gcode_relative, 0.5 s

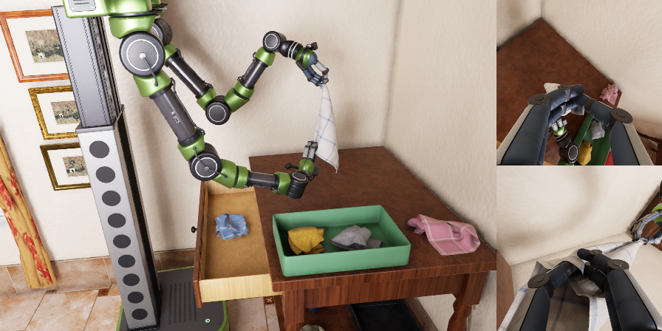R 653 5 956, 47 69 54, -31 -44 84, 0, tips 0 -4 145, 12 6 147, -12 2 146. L 693 18 1204, 64 -6 -77, 37 -84 38, 0, tips 0 -1 139, 12 -1 142, -12 -8 145. Base. Camera 212 -1309 1542, 12 89 -43, 99 -16 -5

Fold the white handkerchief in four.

T1 G91 G1 X-4.3 Y-7.9 Z7.8 A1.2 B6.1 C-2.4 S0.0
T2 G91 G1 X7.9 Y14.0 Z-4.6 A1.1 B-1.0 C-2.1 S0.0
